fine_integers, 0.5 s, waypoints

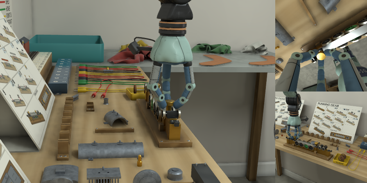R 361 194 79, 0 0 -100, -73 -69 0, 19, tips 0 -18 146, 15 9 146, -15 8 147. Base. Camera 340 1053 304, 10 -97 -23, -99 -11 3
36088,19388,7925,-28830,12382,19,1904,0,-1752,14628,1517,888,14609,-1528,846,14653,0,0,0

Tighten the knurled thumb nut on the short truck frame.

36129,19407,7942,-29075,11783,30,2585,0,-2183,14636,1921,1092,14649,-1942,1070,14684,-4,2,1
